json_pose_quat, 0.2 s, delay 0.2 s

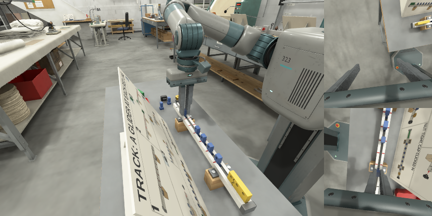R 501 -72 81, 0 1 -100, 100 5 0, 11. L 348 492 240, 0 0 -100, 0 -100 0, 128. Base. Camera 686 382 416, -18 -82 -55, -97 23 -3
{"right": {"position": [0.501, -0.072, 0.081], "rotation": [0.001, -0.688, -0.725, -0.003], "gripper": 0.011}, "left": {"position": [0.348, 0.492, 0.240], "rotation": [0.001, 1.000, 0.000, -0.001], "gripper": 0.128}, "base": [0.000, 0.000, 0.000]}

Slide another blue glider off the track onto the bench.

{"right": {"position": [0.505, -0.169, 0.082], "rotation": [0.000, -0.688, -0.725, 0.001], "gripper": 0.000}, "left": {"position": [0.348, 0.492, 0.239], "rotation": [0.000, 1.000, 0.000, -0.001]}}
